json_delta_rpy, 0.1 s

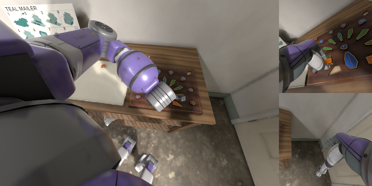R 401 -360 341, 0 0 -100, 99 -17 0, 96, tips 15 -12 123, 21 106 124, 4 106 125, -13 107 122. L 359 125 68, 1 -1 -100, -71 -70 0, 6, tips 15 -32 124, 16 -62 125, 7 -45 63, -10 -43 56. Base. Head 37 62. Camera 138 39 514, 38 29 -88, 61 -79 0

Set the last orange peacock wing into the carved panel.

{"left": {"position": {"x": -3.7, "y": -6.4, "z": -3.8}, "rotation": {"roll": 0.1, "pitch": -0.2, "yaw": 2.3}, "grip": 0.00}}
